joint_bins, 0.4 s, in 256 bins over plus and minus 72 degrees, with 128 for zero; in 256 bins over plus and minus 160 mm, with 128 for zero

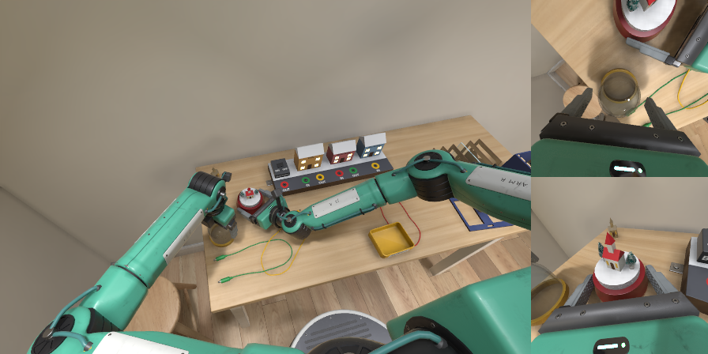R joints 60 -11 -118 60 -18 -46 -66, 615 256 21, 78 50 -38, 54 -84 0, 96. L joints 42 59 -62 101 -116 80 -7, 526 374 68, 0 0 -100, -72 -70 0, 98. Torso joints 750. Base. Camera 135 318 817, 58 -14 -81, -25 -97 -1

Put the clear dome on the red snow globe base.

128 128 128 128 128 128 128 199 126 127 127 125 126 125 128 227 128 128 128 128
